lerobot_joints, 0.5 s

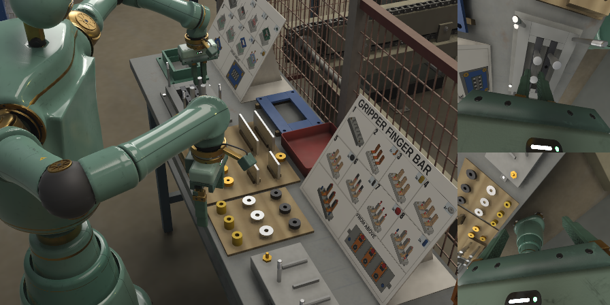R joints 121 49 -105 104 -109 109 -152, 472 -245 220, -1 -1 -100, -17 -98 1, 110. L joints 57 91 -57 121 118 -100 -5, 355 434 101, 1 -1 -100, -91 -41 -1, 15. Torso joints 331. Base. Camera 607 -1144 1041, -8 79 -61, 100 9 -2
{"right_j1.pos": 120.6, "right_j2.pos": 48.7, "right_j3.pos": -105.3, "right_j4.pos": 103.9, "right_j5.pos": -109.4, "right_j6.pos": 108.5, "right_j7.pos": -151.9, "right_grip.pos": 100, "left_j1.pos": 56.9, "left_j2.pos": 90.7, "left_j3.pos": -56.6, "left_j4.pos": 120.5, "left_j5.pos": 117.8, "left_j6.pos": -100.2, "left_j7.pos": -4.5, "left_grip.pos": 13, "t1.pos": 331.3, "forward.pos": 0.0, "left.pos": 0.0, "turn_left.pos": 0.0}

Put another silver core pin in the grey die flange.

{"right_j1.pos": 120.5, "right_j2.pos": 48.7, "right_j3.pos": -105.3, "right_j4.pos": 103.9, "right_j5.pos": -109.4, "right_j6.pos": 108.5, "right_j7.pos": -151.9, "right_grip.pos": 100, "left_j1.pos": 55.9, "left_j2.pos": 90.5, "left_j3.pos": -57.4, "left_j4.pos": 120.2, "left_j5.pos": 115.9, "left_j6.pos": -98.1, "left_j7.pos": -5.6, "left_grip.pos": 0, "t1.pos": 331.3, "forward.pos": 0.0, "left.pos": 0.0, "turn_left.pos": 0.0}
